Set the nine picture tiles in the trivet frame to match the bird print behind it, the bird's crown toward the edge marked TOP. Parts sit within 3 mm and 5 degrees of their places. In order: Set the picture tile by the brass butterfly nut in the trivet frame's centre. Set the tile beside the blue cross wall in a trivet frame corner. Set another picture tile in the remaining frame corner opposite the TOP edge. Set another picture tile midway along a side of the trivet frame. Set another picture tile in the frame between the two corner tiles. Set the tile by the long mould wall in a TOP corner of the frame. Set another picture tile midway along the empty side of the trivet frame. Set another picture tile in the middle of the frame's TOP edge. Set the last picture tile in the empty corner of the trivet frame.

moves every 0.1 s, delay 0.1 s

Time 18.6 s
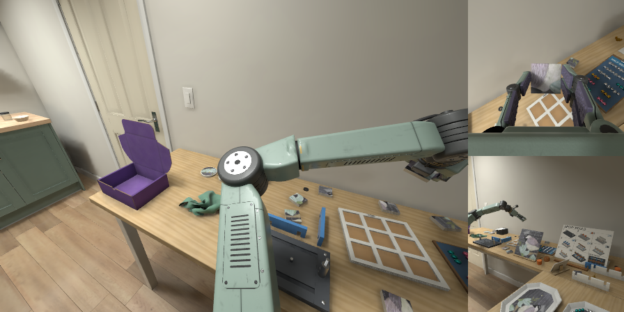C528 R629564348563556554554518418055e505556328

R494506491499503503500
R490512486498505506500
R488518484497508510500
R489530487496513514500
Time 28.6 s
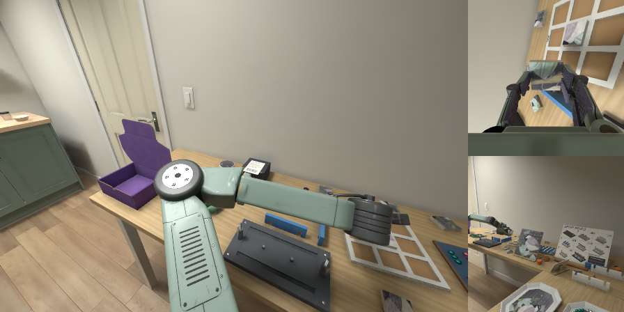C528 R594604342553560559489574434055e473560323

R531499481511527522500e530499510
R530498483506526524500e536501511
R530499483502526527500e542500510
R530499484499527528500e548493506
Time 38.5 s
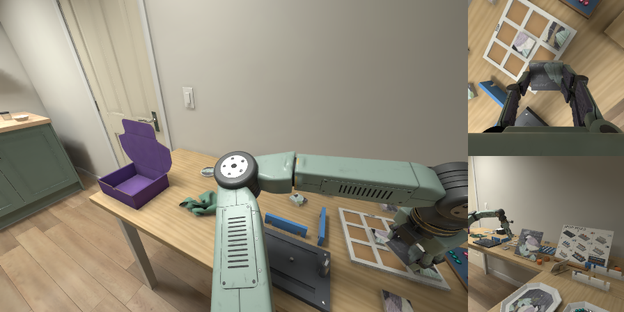C528 R606604317529593521529512405055e502560329

R491508523485463506500
R491513523486464508500
R492517521486465508500
R493521517488468508500
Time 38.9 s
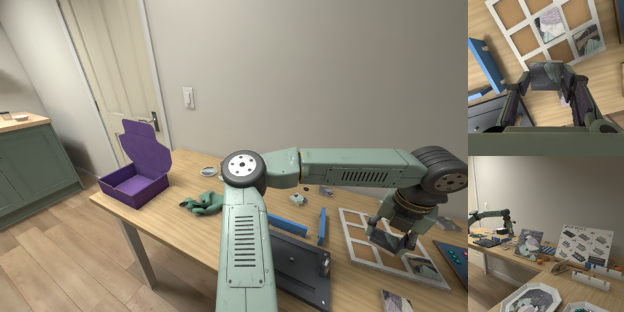C528 R602608326511599510573499431055e505559329

R495523512491473507500
R497522506496481504500e507510503
R499520503498487502500
R500516501500493501500
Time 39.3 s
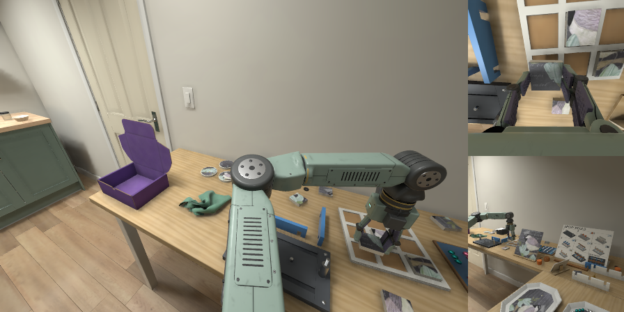C528 R600618331501600501592500461055e510562330

R500511500
R500505500500500500500
R500502500
R500501500
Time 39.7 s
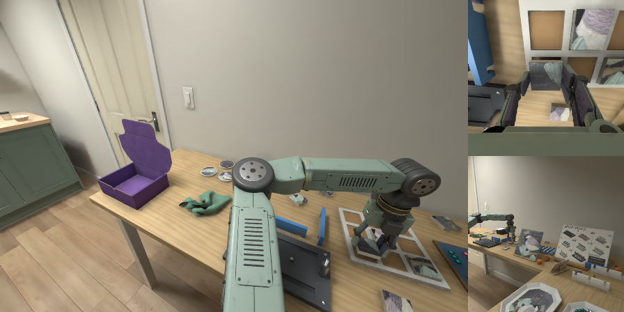C528 R600622331500600501594500465055e510565331

hold
hold
R500503500500499500500
R501506501499499500500
R501508501
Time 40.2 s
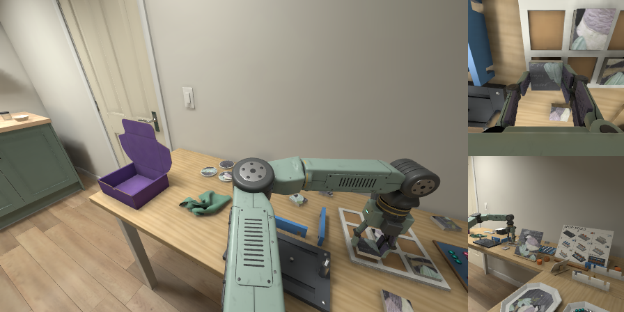C528 R600623331500600501594500465055e510565331

R501508500
R500507500
R500506500
R500505500
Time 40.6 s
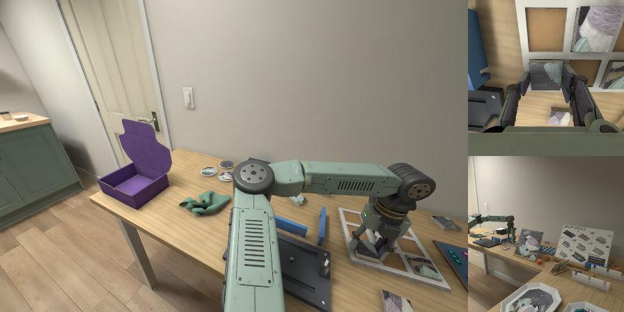C528 R601626331500600500594500466055e510567331

R500504500
hold
hold
R500501500500500500511
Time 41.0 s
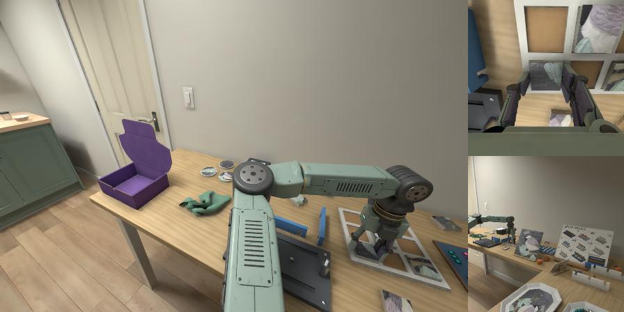C528 R601627331500600500594500466055e510568332

hold
R500500500
R500498500
R500493500
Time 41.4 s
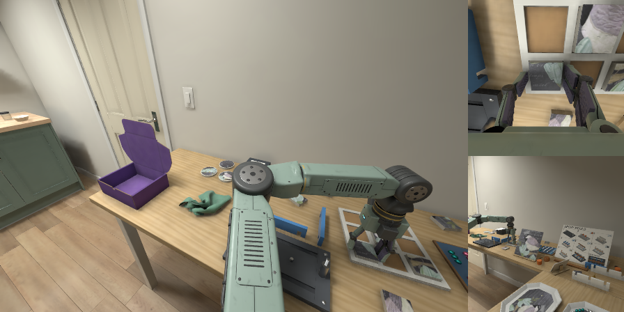C528 R601627331500600500594500466066e510568332

R500487499501500500510
R500478498502500499500
R500470495504500497500
R500465482510501493500
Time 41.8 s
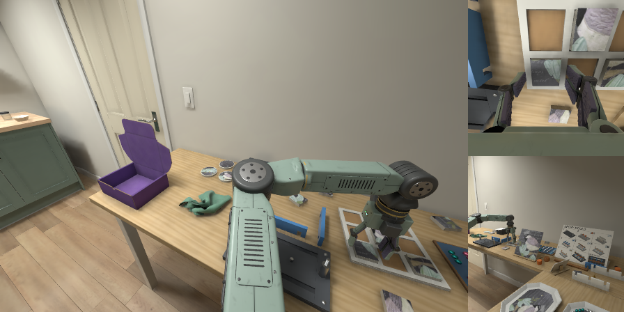C528 R601622331501600501594500466076e510565331

R500467466515502490500e484477493
R499479449516503490500e493491497
R498492438516504492500e505492497
R496509442514503497500e520498499
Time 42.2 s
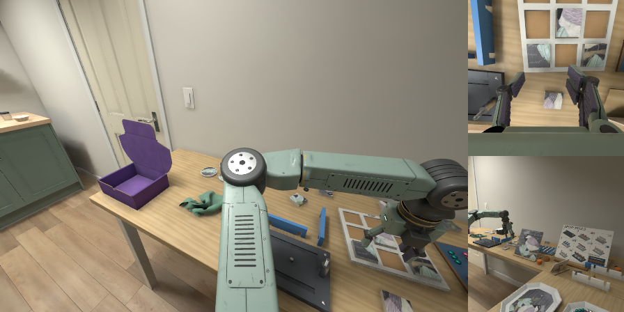C528 R600610318513597519593494463076e505557329

R495519453511502500500e527505501
R496526470508501500500e524509502
R498525485506501500500e516505501
R499519493503501500500
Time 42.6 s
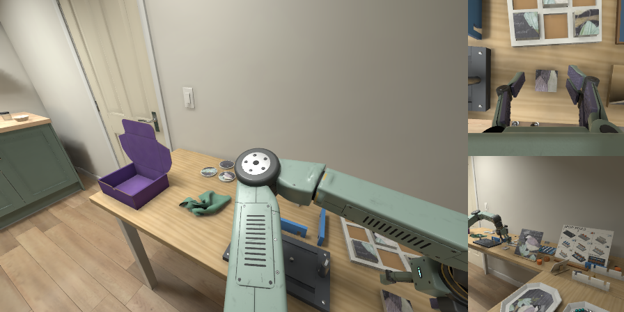C528 R598616298517592535591498459076e514558328

R500512498501501500500
R500506500
R500502500500500500500
hold
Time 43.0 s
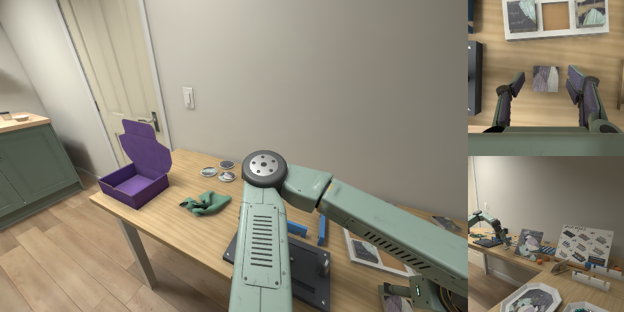C528 R598622296518591538591499458076e516559329

hold
R500504500500502501500
R499509499500504501500
R499512499
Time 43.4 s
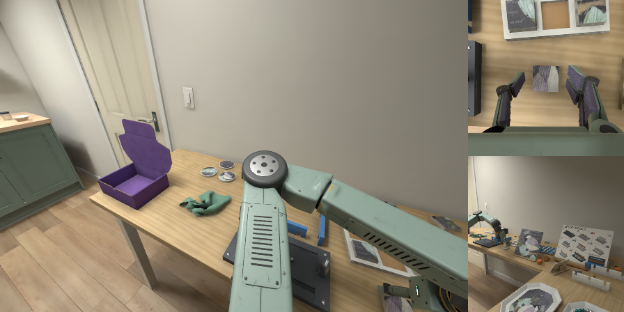C528 R598623296518591538590500457076e516559329

R500511500
R500508500
R500506500500501500470
R500504500
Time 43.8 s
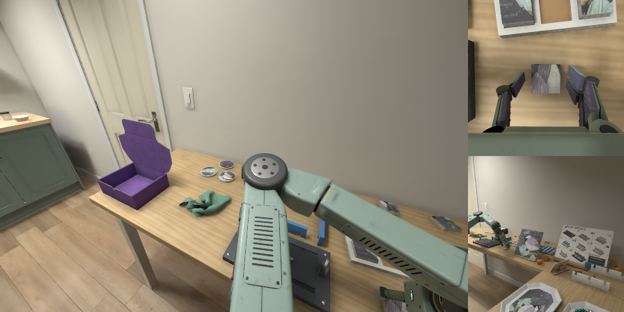C528 R598627296519591538589500455076e516561329

hold
R500501500
hold
hold
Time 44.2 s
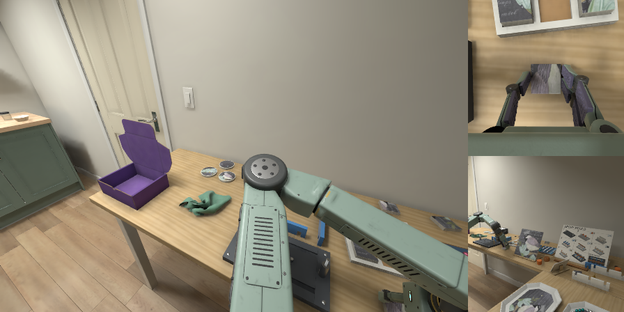C528 R598628296519591537589500454056e516562329

hold
hold
hold
R500494500
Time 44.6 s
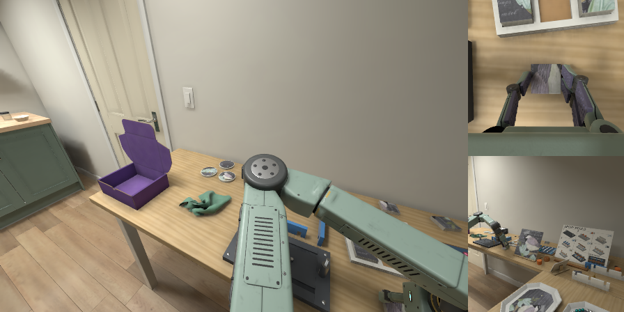C528 R598628296519591537589500454055e516562329

R500487500
R500477501500502500500
R501468501499506500500
R504457504498513500500
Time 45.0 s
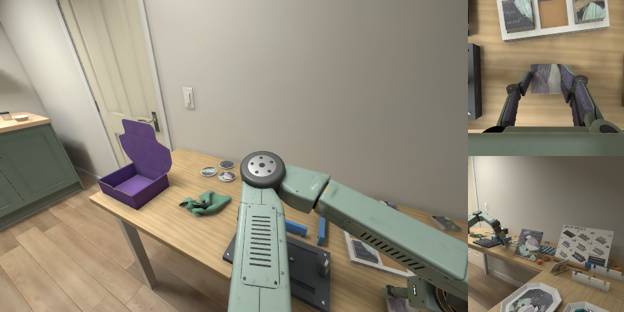C528 R598621296520591537588500452055e515560329

R508450509498519498500
R516449516502525495500
R524456522507528492500
R531467528513528491500e488513504
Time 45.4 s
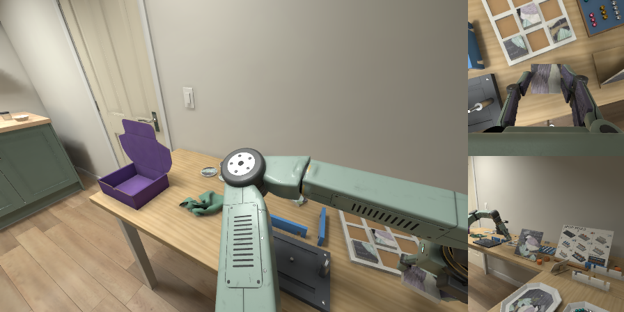C528 R603601301534589529570497429055e506558329

R534480531517527491500e493517505
R539490535518528496500
R542497539516529502500
R543505539510529508500
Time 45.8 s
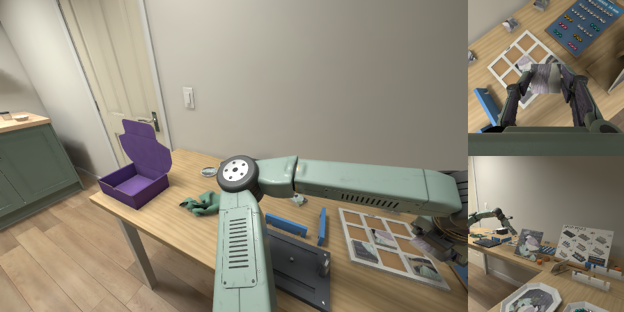C528 R618593314552580530536511407055e504563330

R542513539505529511500
R538523536497529513500
R532533533491529513500
R522539523488524510500
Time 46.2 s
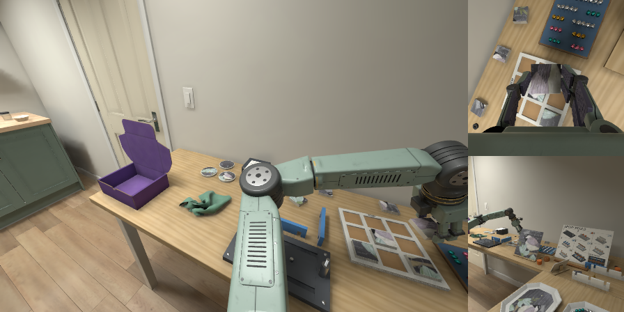C528 R634600330548587510493515401055e516569331

R514541514489519506500
R507536507493513503500
R503529503497508501500
R500519500500504500500
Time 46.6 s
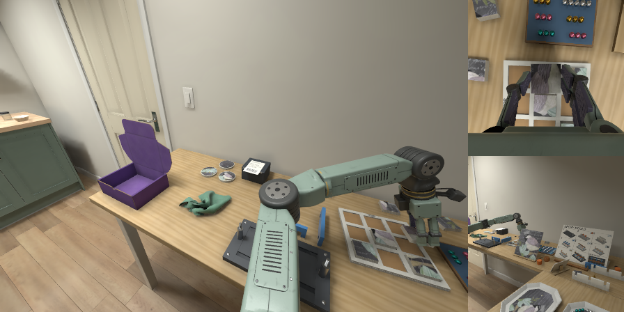C528 R640615336540591487468500405055e528580331

R499512500
R500506500500500500500
R500504500
hold
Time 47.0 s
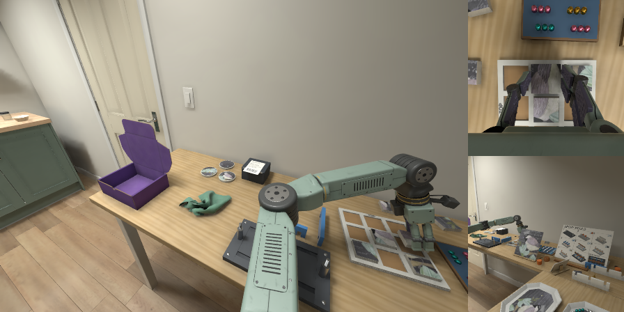C528 R640620336540591486465500406055e528584331

hold
hold
R500503499
R499507499
R499509500
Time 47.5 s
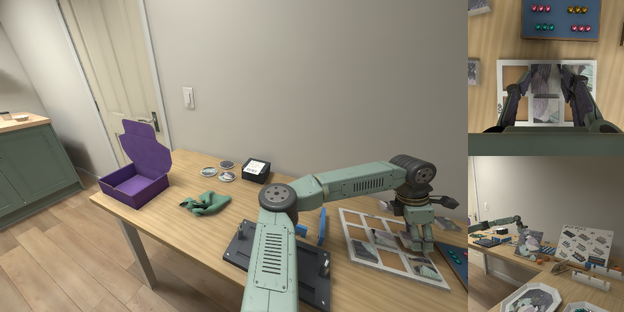C528 R640621335540591486466500406055e528584331

R499508500
R500507500
R500506500
R500505500
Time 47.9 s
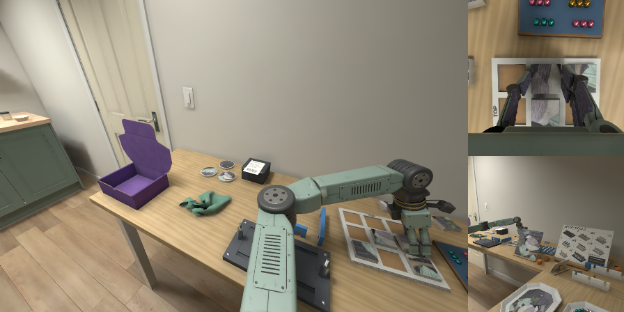C528 R639624335540591486466500406055e527586332

R500504500
hold
hold
R500502500500500500510
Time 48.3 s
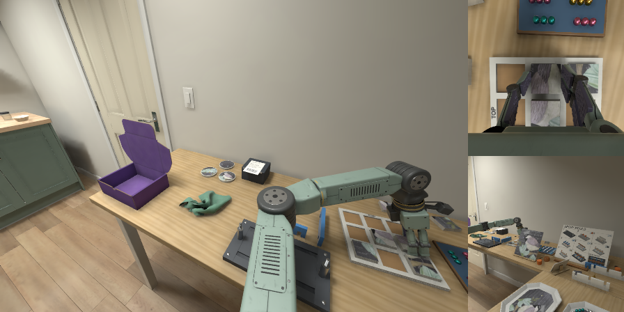C528 R639626335540591486466500406055e527587332

R500502500500500500506
R501501500
R501499501
R501494501
